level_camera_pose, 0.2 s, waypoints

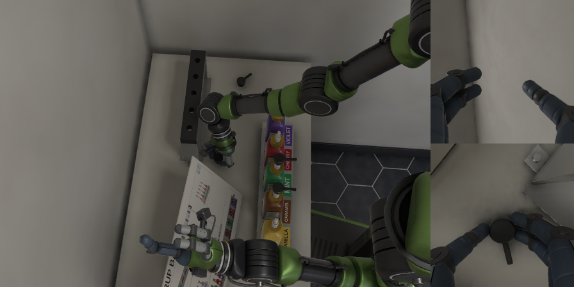R -13 1522 640, -14 99 -5, -63 -5 77, 26, tips 0 -24 146, 12 19 147, -12 21 147. L -96 813 198, -47 -88 1, -88 47 3, 50, tips 0 34 146, 12 -33 147, -12 -33 147. Base. Camera 1548, -1 91 41, 100 1 0
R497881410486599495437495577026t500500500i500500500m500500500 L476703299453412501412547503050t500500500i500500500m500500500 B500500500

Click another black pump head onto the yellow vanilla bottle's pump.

R497881410486599495437495577008t500518493i500488495m500487495
